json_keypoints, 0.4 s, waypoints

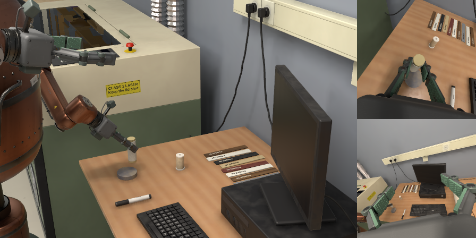R 474 -103 681, 54 81 -25, 83 -56 -2, 138. L 251 512 115, 44 51 -74, 75 -66 0, 29. Camera 983 -1059 994, -30 86 -41, 95 31 -3
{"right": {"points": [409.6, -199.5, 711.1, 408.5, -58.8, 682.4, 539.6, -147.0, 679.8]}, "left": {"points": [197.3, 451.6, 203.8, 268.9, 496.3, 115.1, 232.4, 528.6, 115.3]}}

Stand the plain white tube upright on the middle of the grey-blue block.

{"right": {"points": [409.8, -199.6, 711.1, 408.7, -58.9, 682.4, 539.7, -147.0, 679.8]}, "left": {"points": [183.6, 419.7, 189.7, 254.0, 464.9, 101.1, 222.4, 493.9, 101.2]}}
